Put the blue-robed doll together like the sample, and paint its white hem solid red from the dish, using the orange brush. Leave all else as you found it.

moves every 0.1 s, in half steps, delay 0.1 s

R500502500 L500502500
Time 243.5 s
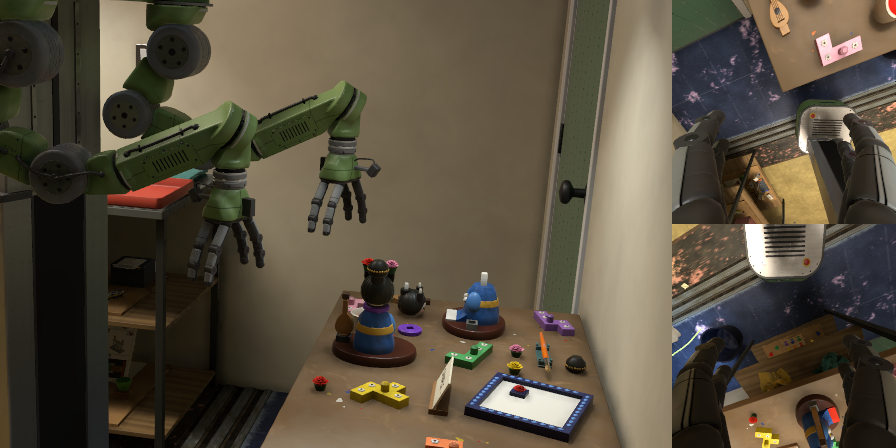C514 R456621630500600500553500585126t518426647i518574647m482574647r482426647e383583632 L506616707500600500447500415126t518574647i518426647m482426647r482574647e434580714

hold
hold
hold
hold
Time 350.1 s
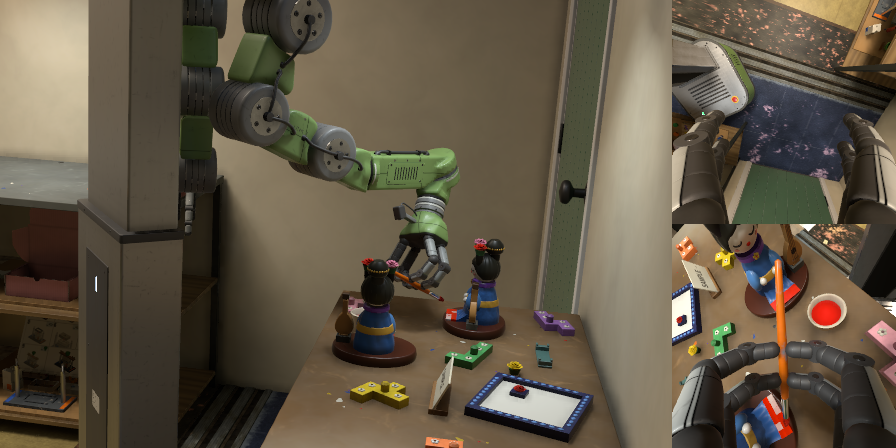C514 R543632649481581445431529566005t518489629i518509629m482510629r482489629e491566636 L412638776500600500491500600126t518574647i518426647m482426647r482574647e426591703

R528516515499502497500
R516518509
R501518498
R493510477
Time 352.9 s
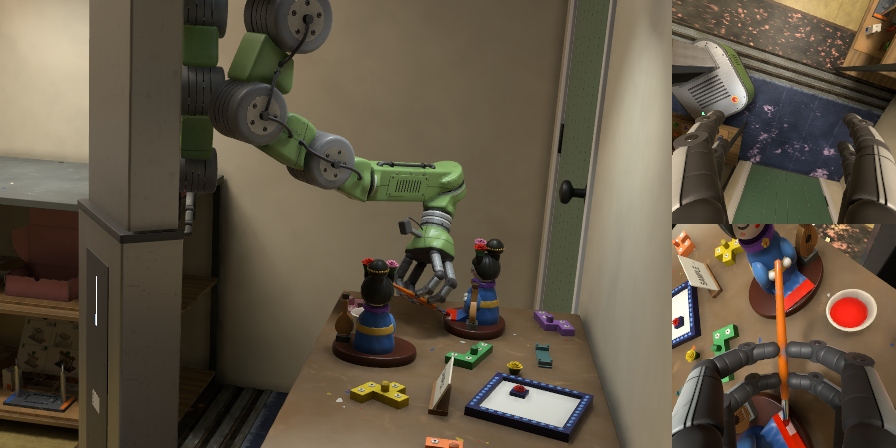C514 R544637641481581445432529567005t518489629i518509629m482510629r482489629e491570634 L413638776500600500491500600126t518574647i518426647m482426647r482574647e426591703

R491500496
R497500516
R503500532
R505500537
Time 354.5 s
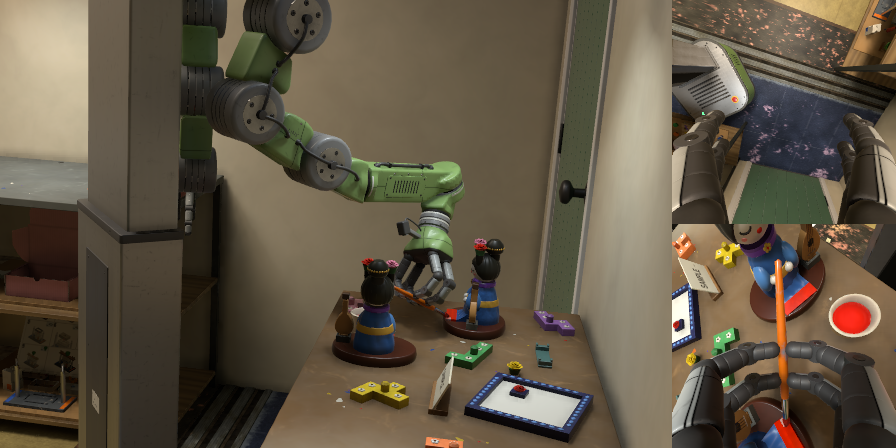C514 R544637641481581445432530567005t518489629i518509629m482510629r482489629e490570633 L412638776500600500491500600126t518574647i518426647m482426647r482574647e426591703

R501500536
R502500521
R500500504
R494500484
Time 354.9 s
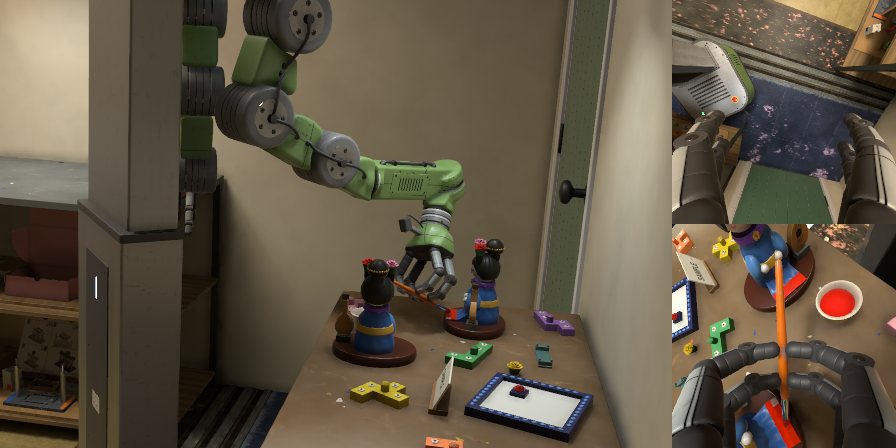C514 R545637647481581445432530567005t518489629i518509629m482510629r482489629e493570637 L413638776500600500491500600126t518574647i518426647m482426647r482574647e426591703

R489500471
R488500464
R493500464
R492500479
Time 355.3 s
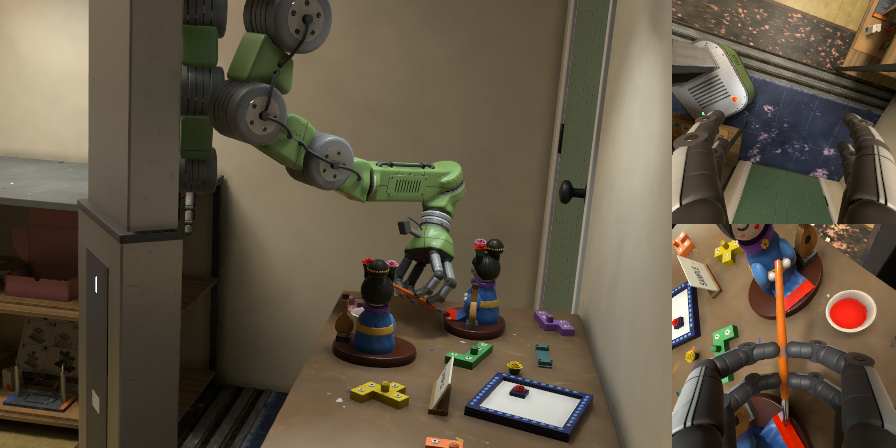C514 R544637641481581445432529567005t518489629i518509629m482510629r482489629e491570634 L412638776500600500491500600126t518574647i518426647m482426647r482574647e426591703

R491500496
R495500515
R501500531
R502500538
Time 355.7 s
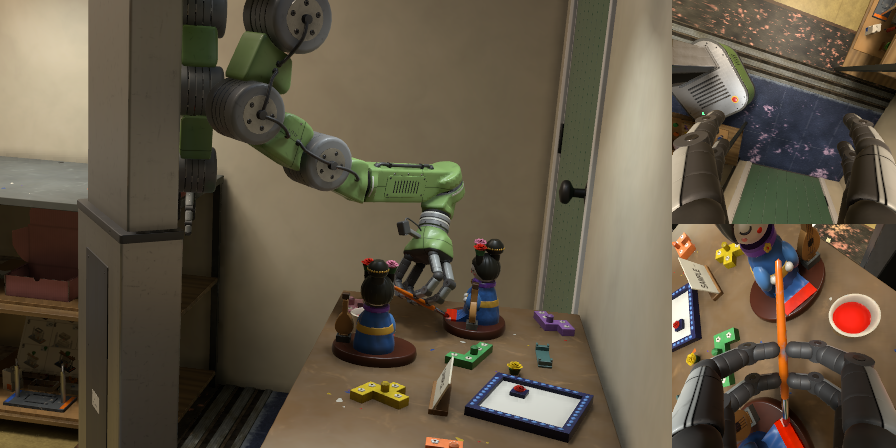C514 R544637641481581445432530567005t518489629i518509629m482510629r482489629e490570633 L412638776500600500491500600126t518574647i518426647m482426647r482574647e426591703

R501500536
R499500522
hold
hold
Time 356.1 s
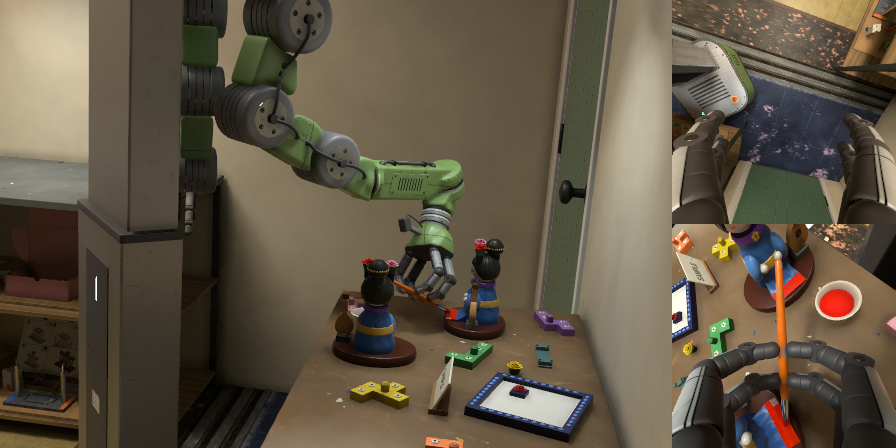C514 R545637647481581445432530567005t518489629i518510629m482510629r482489629e493570637 L413638776500600500491500600126t518574647i518426647m482426647r482574647e426591703

hold
R498500499
R500498500
R496490500
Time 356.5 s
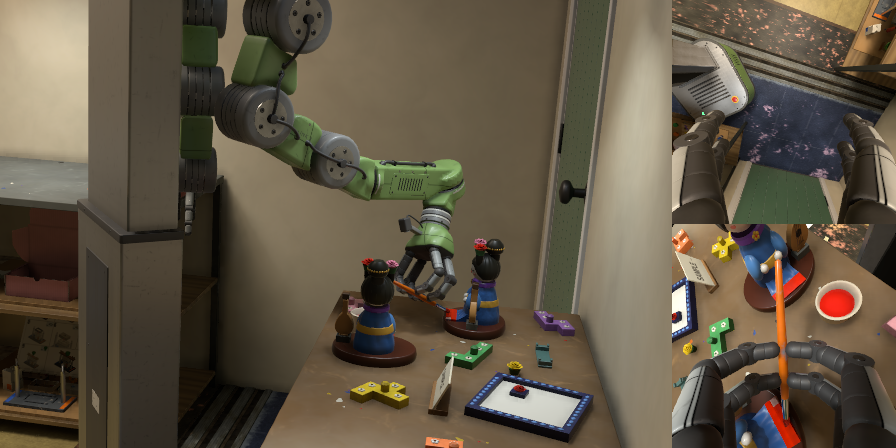C514 R545637647481581445432530567005t518489629i518509629m482510629r482489629e493570637 L412638776500600500491500600126t518574647i518426647m482426647r482574647e426591703

R488480501
R475474506
R466472513e501474503 Le500500491
R473482510
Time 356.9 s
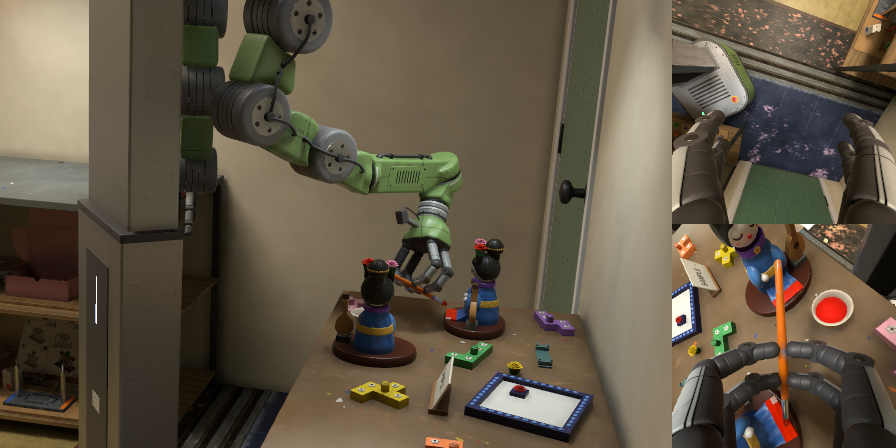C514 R542633648481581445432530567005t518489629i518509629m482510629r482489629e492567636 L413638776500600500491500600126t518574647i518426647m482426647r482574647e426591703

hold
hold
hold
hold
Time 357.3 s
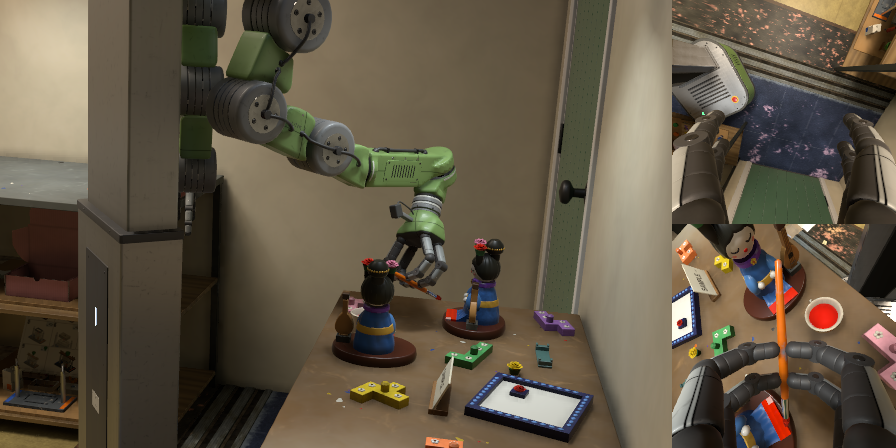C514 R541631649481581445432530567005t518489629i518509629m482510629r482489629e491564636 L412638776500600500491500600126t518574647i518426647m482426647r482574647e426591703

R500506485
R507514470
R510518463
R511516467501502498500
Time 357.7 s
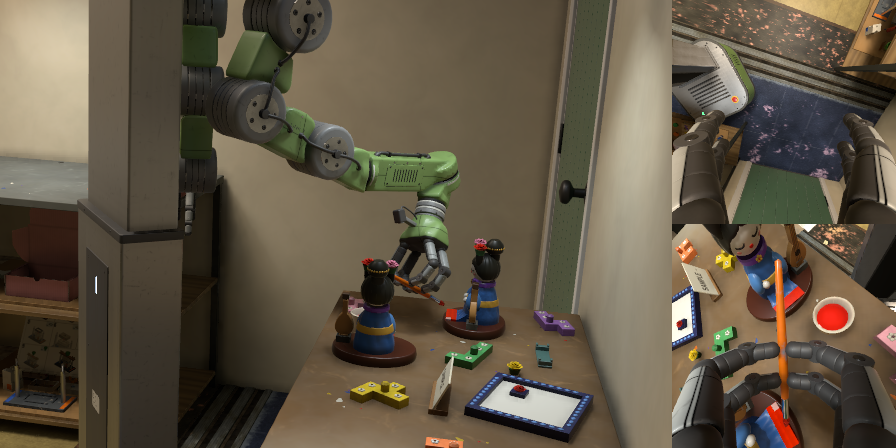C514 R542633644481581445432530567005t518489629i518509629m482510629r482489629e491566635 L412638776500600500491500600126t518574647i518426647m482426647r482574647e426591703

R505518480
R500518491
R496512489
R493502481
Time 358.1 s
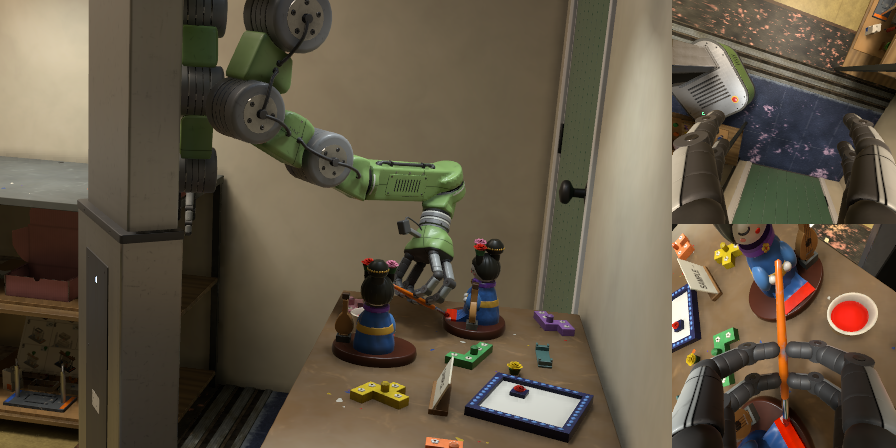C514 R544637640481581445433530568005t518489629i518509629m482510629r482489629e490569633 L413638776500600500491500600126t518574647i518426647m482426647r482574647e426591703

R490500484
R491500496
R495500511
R499500522
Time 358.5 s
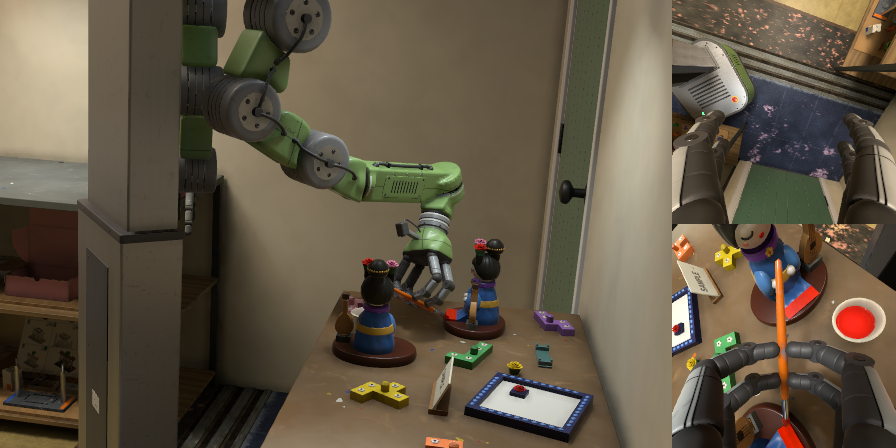C514 R543637638481582445433530568005t518489629i518509629m482510629r482489629e489569632 L412638776500600500491500600126t518574647i518426647m482426647r482574647e426591703

R501500518
R500500504
R497500488
R492500479
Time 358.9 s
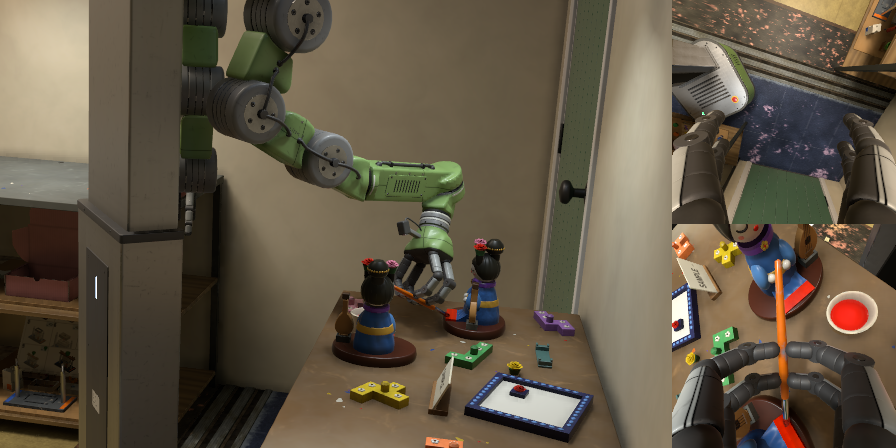C514 R544637641481582445433530568005t518489629i518509629m482510629r482489629e490569633 L413638776500600500491500600126t518574647i518426647m482426647r482574647e426591703

R490500484
R493500497
R497500512
R499500522
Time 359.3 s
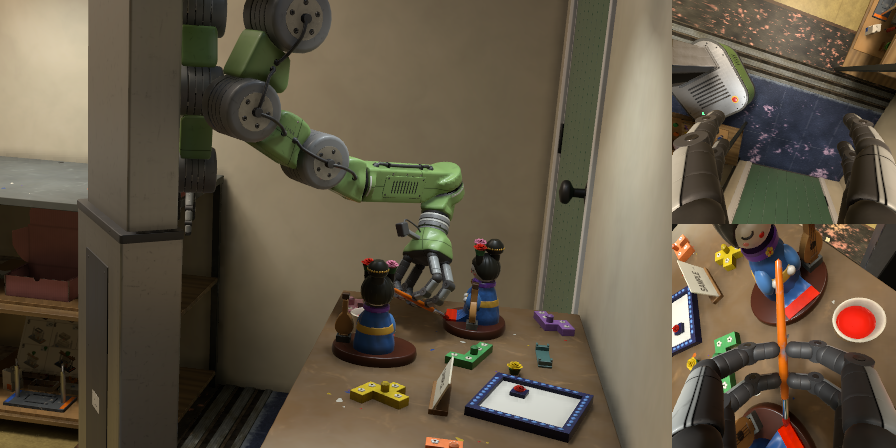C514 R543637638481582445433530568005t518489629i518509629m482510629r482489629e489569632 L412638776500600500491500600126t518574647i518426647m482426647r482574647e426591703

R499500517
R500500504
R497500488
R492500479
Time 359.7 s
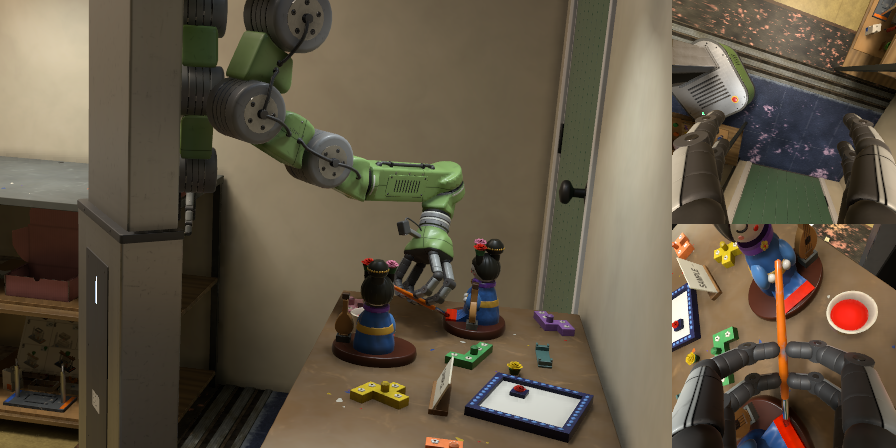C514 R544637641481582445433530568005t518489629i518509629m482510629r482489629e490569633 L413638776500600500491500600126t518574647i518426647m482426647r482574647e426591703

R490500484
R492500498
R495500511
R499500522
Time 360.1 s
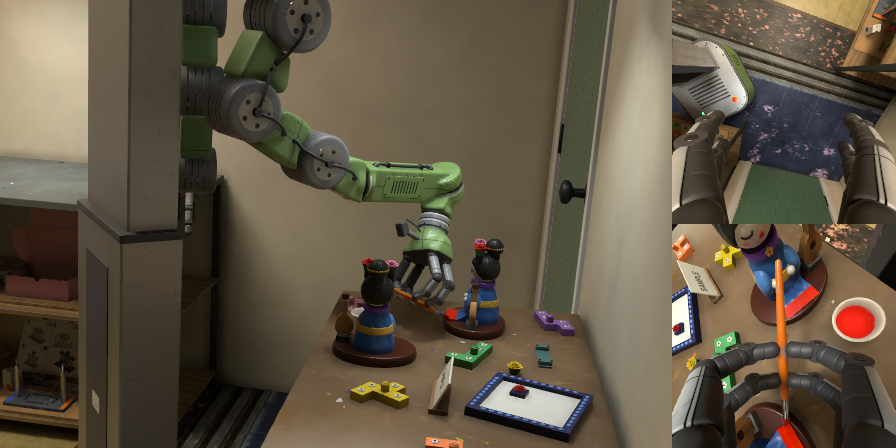C514 R543637638481582445433530568005t518489629i518509629m482510629r482489629e489569632 L412638776500600500491500600126t518574647i518426647m482426647r482574647e426591703

R501500516
R501500503
R497500488
R492500479
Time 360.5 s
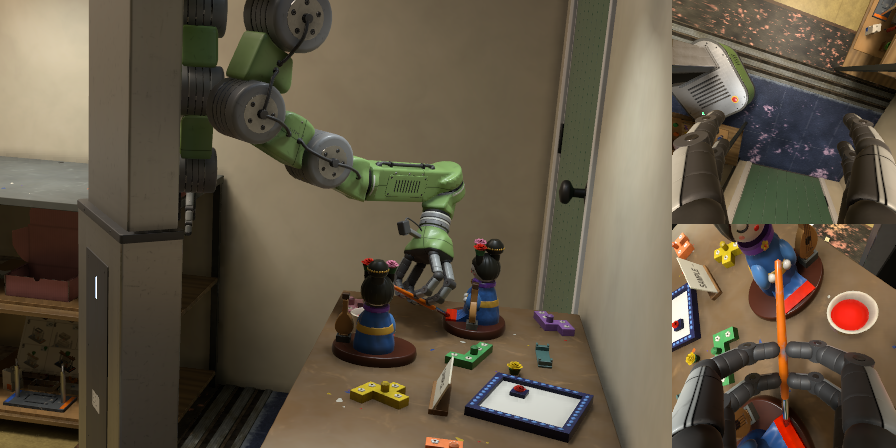C514 R544637640481582445433530568005t518489629i518509629m482510629r482489629e490569633 L413638776500600500491500600126t518574647i518426647m482426647r482574647e426591703

R490500484
R490500498
R494500513
R499500522
